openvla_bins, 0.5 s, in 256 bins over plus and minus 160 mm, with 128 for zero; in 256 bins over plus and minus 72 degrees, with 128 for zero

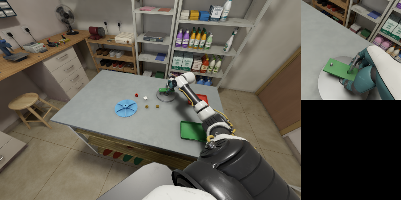R 131 -82 846, -38 65 66, -4 -72 69, 19, tips 15 24 124, 15 70 125, 7 45 62, -10 43 56, -22 42 51. Base. Head -33 45. Camera 1460, 1 -69 -73

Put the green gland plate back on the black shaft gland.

128 129 128 128 127 128 47 127 113 131 126 142 131 128 128 128 128 128 128 128 128 128 128 128 128 128 128
